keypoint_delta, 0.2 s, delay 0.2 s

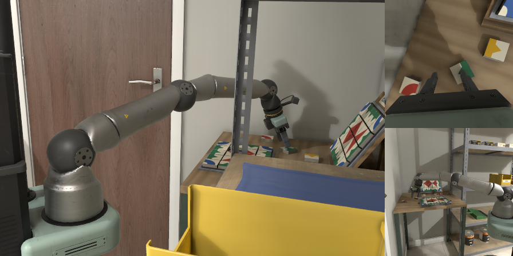R 364 417 1361, 40 91 14, 14 9 -99, 56. Base. Camera 443, 1 27 96, 100 -3 0

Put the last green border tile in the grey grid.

R501480498504498501490505501 B500500500
